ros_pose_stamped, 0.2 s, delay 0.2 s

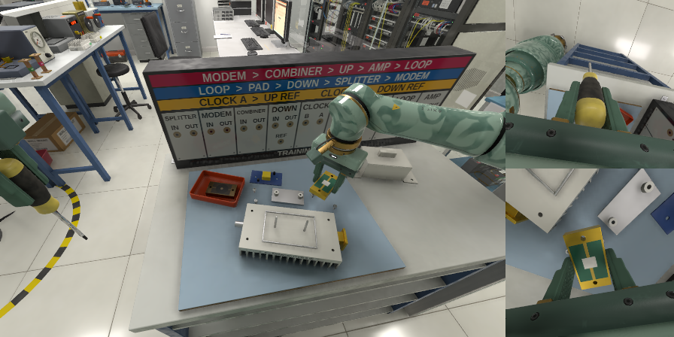R 492 -244 94, 0 0 -100, 76 65 0, 44. L 394 290 265, -1 0 -100, 100 4 -1, 29. Base. Head -7 44. Camera 161 -10 492, 71 -9 -70, -12 -99 0
right_pose: {position: {x: 0.4924, y: -0.2442, z: 0.0936}, orientation: {x: -0.418, y: -0.909, z: -0.002, w: 0.000}}
right_gripper: {position: 0.0442}
left_pose: {position: {x: 0.3939, y: 0.2905, z: 0.2645}, orientation: {x: -0.694, y: -0.720, z: 0.002, w: 0.001}}
left_gripper: {position: 0.0287}
base: {forward: 0.0000, left: 0.0000, turn_left: 0.000}
head: {pan: -0.124, tilt: 0.770}

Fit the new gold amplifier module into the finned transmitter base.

right_pose: {position: {x: 0.4610, y: -0.2066, z: 0.1167}, orientation: {x: -0.553, y: -0.833, z: -0.001, w: 0.002}}
right_gripper: {position: 0.0343}
left_pose: {position: {x: 0.3938, y: 0.2905, z: 0.2648}, orientation: {x: -0.694, y: -0.720, z: 0.002, w: 0.001}}
left_gripper: {position: 0.0000}
base: {forward: 0.0000, left: -0.0002, turn_left: 0.000}
